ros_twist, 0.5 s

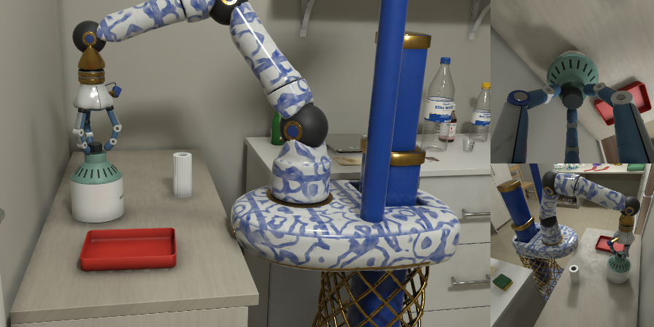R 540 -123 960, 0 -1 -100, -42 91 -1, 42, tips 0 -29 146, 25 14 146, -26 14 146. Camera 434 1185 1310, -19 -94 -29, -98 19 3

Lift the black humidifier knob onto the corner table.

twist: {linear: {x: 0.000, y: 0.001, z: 0.001}, angular: {x: 0.01, y: -0.01, z: -1.99}}
gripper: {position: 0.042}
thumb: {thumb_x: 0.000, thumb_y: 0.000, thumb_z: 0.000}
index: {index_x: 0.000, index_y: 0.000, index_z: 0.000}
middle: {middle_x: 0.000, middle_y: 0.000, middle_z: 0.000}
